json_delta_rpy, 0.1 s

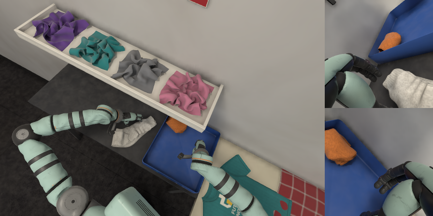R 561 -113 952, 0 0 -100, 100 0 0, 43, tips 12 11 105, 17 67 105, 3 67 105. L 558 229 896, 16 -14 -98, -70 68 -21, 60, tips 12 -3 105, 18 -76 106, 4 -76 105. Base. Camera 267 23 1776, 45 11 -89, 46 -88 12

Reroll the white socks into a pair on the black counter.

{"left": {"position": {"x": -11.8, "y": 6.6, "z": 3.3}, "rotation": {"roll": -0.2, "pitch": -0.1, "yaw": -2.2}, "grip": 0.82}}
